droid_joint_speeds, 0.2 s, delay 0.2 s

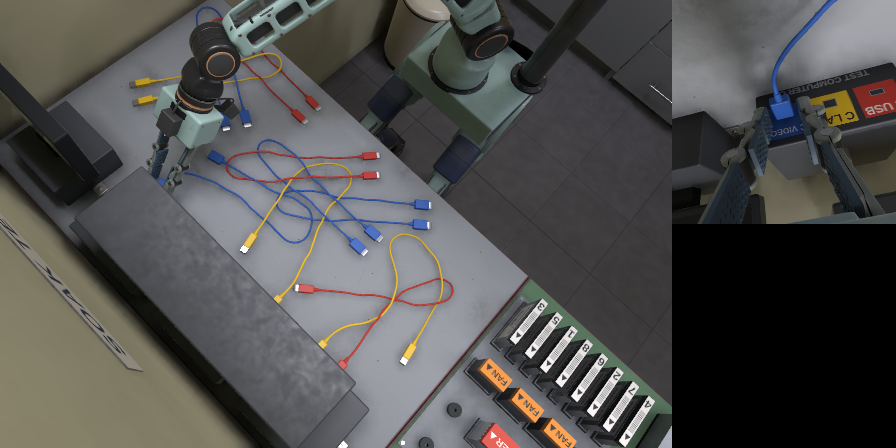R joints 27 36 10 77 11 35 -29, 728 -201 881, 58 1 -81, -1 100 0, 30. Torso joints 164. Base. Camera 851 229 1786, -31 -15 -94, -69 71 12

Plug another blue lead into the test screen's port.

[0.82, -0.07, 0.59, 0.10, 0.31, 0.51, -1.33, 0.78, 0.000, 0.000, 0.000, 0.00]
